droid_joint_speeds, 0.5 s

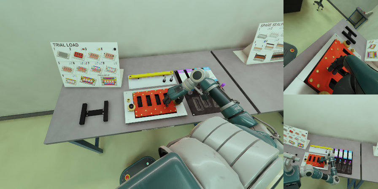R joints -26 49 27 106 89 -86 -78, 311 -370 941, -1 0 -100, 29 96 0, 64, tips 22 3 124, 23 82 125, 6 82 125, -9 40 66, -21 39 60. Torso joints 832. Base. Head -30 56. Camera 110 -42 1541, 48 -27 -83, -50 -87 0

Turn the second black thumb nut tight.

[0.14, 0.06, -0.09, -0.14, 0.02, -0.01, -0.04, 0.50, -0.010, 0.005, -0.002, 0.000, 0.000, 0.000, 0.000, 0.000, 0.000, 0.000, 0.000, 0.000, 0.000, 0.000, 0.000, 0.000, 0.000, 0.001, 0.004, 0.00, 0.00]
